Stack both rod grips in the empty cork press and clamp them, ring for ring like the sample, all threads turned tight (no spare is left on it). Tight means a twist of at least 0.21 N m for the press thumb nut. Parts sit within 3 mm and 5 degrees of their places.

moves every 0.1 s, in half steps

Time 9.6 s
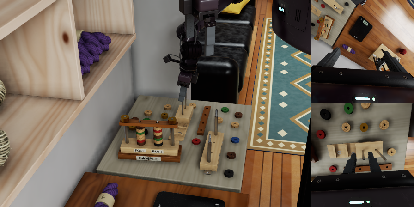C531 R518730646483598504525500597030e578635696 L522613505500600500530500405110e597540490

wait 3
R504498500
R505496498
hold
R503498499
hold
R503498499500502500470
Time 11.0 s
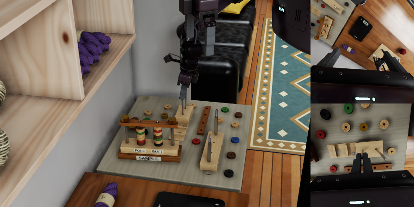C531 R518729645483598504526500597005e578635696 L522613505500600500530500405110e597540490

R503496499
R503472499
R503446497
R517442475
R534452447
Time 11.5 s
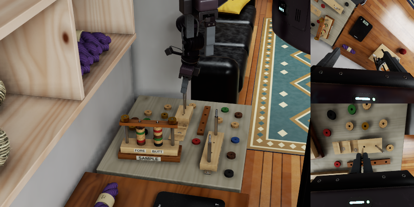C531 R520720642483598504526500597005e577632698 L522613505500600500530500405110e597540490

R544470423e477538473
R550490413e461540464
R553500407e454542454
R553502407e449542446
R549504417e436526446
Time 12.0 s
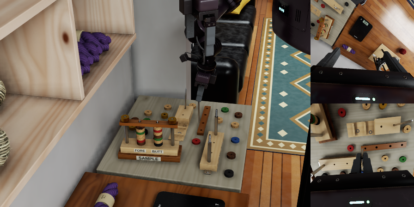C531 R534718618483598504526500597005e567642688 L522613505500600500530500405110e597540490

R543502429e417500449
R541502435e406482445
R541502435e402474430
R542502433501500498500e402472414
R536500441e421476416
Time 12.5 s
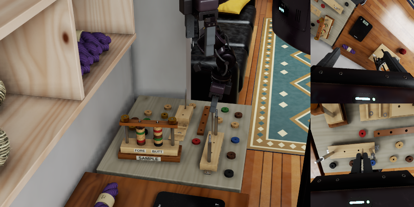C531 R544719600483598504526500597005e543638670 L522613505500600500530500405110e597540490

R527500457e447482431
R519500476e471488457
hold
hold
hold
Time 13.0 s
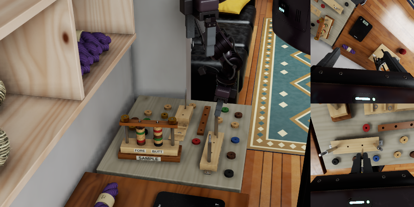C531 R547719595483599504526500597005e536636660 L522613505500600500530500405110e597540490

hold
hold
R494514499501500503500e493494495
R487528501502500505500e489490491
R490524502e491490492
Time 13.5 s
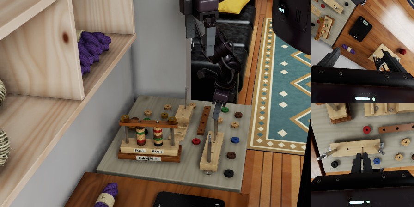C531 R545723595481598505526499597005e534635659 L522613505500600500530500405110e597541490

R497514501e493490495
R502510501499500502500e493490495
R502510501e493492495
Re495496496
hold
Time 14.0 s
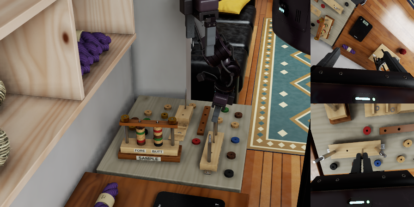C531 R545725596481598505526500597005e533633658 L522613505500600500530500405110e597541490

hold
hold
R502510501
R502520501
R502520501
R503516499
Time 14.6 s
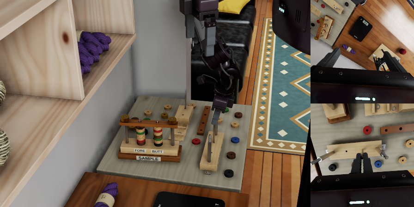C531 R545729596481598505526500597005e533634658 L522613505500600500530500405110e597541490

hold
hold
hold
R502502501500500500525
hold
hold
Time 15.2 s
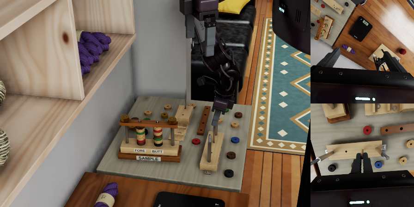C531 R545729595480598505526500597007e534634657 L522613505500600500530500405110e597541490

hold
hold
hold
R504492502
R504478502
